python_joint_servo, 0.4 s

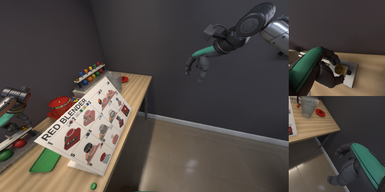R joints 86 61 -57 110 77 -84 31, 497 -218 367, -1 1 -100, 97 26 -1, 63, tips 15 7 125, 24 85 125, 6 85 125, -10 40 66, -22 39 59. L joints 29 60 -14 71 23 -103 100, 407 652 111, 1 0 -100, 43 -90 1, 37, tips 15 -21 124, 23 -73 126, 6 -73 125, -10 -40 66, -21 -39 59. Torso joints 319. Base. Head 0 36. Camera 112 0 567, 78 0 -63, 0 -100 0
right.servo_j([1.500, 1.070, -1.003, 1.926, 1.341, -1.473, 0.547])
right.gripper.move(0.063)
right.move_thumb(0.015, 0.007, 0.125)
right.move_index(0.024, 0.085, 0.125)
right.move_middle(0.006, 0.085, 0.125)
right.move_ring(-0.010, 0.040, 0.066)
right.move_little(-0.022, 0.039, 0.059)
left.servo_j([0.505, 1.045, -0.238, 1.236, 0.408, -1.791, 1.748])
left.gripper.move(0.037)
left.move_thumb(0.015, -0.021, 0.124)
left.move_index(0.023, -0.073, 0.126)
left.move_middle(0.006, -0.073, 0.125)
left.move_ring(-0.010, -0.040, 0.066)
left.move_little(-0.021, -0.039, 0.059)
torso.move(0.319)
base.move(0.000, 0.000, 0.000)
head.move(0.000, 0.629)

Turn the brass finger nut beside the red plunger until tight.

right.move_little(-0.021, 0.039, 0.059)
left.servo_j([0.496, 1.047, -0.233, 1.239, 0.411, -1.785, 1.749])
head.move(-0.003, 0.626)
